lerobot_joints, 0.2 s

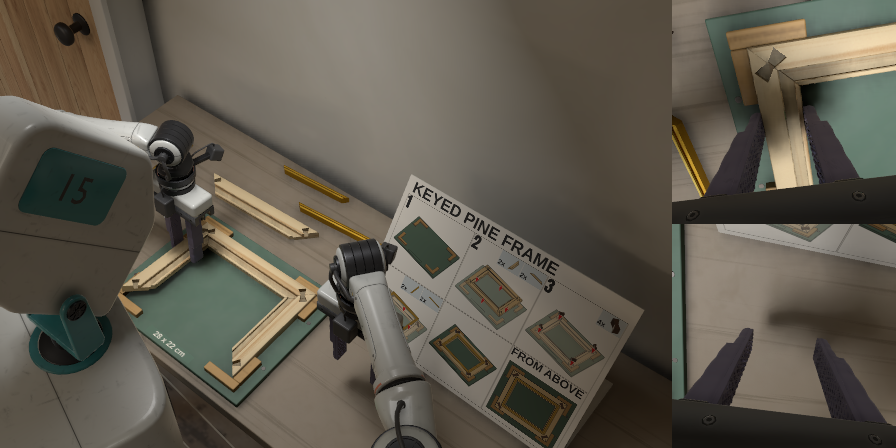R joints 101 25 -92 96 -80 91 -128, 450 -80 939, 0 0 -100, 32 -95 0, 64. L joints 80 79 -78 125 -86 95 64, 334 335 884, -7 -3 -100, 31 -95 1, 42. Torso joints 311. Base. Camera 56 -652 2071, 35 56 -75, 84 -54 -1
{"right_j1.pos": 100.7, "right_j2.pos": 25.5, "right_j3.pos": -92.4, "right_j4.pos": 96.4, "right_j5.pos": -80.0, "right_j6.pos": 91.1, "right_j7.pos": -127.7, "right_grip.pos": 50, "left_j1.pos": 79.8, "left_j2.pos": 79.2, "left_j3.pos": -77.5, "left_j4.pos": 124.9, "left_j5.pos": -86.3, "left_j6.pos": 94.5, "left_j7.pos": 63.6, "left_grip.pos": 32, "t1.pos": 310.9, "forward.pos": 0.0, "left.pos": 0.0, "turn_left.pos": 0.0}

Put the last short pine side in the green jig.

{"right_j1.pos": 100.7, "right_j2.pos": 25.4, "right_j3.pos": -92.4, "right_j4.pos": 96.3, "right_j5.pos": -80.0, "right_j6.pos": 91.1, "right_j7.pos": -127.7, "right_grip.pos": 50, "left_j1.pos": 79.3, "left_j2.pos": 80.5, "left_j3.pos": -77.6, "left_j4.pos": 127.0, "left_j5.pos": -88.2, "left_j6.pos": 92.9, "left_j7.pos": 64.2, "left_grip.pos": 25, "t1.pos": 310.8, "forward.pos": 0.0, "left.pos": 0.0, "turn_left.pos": 0.0}
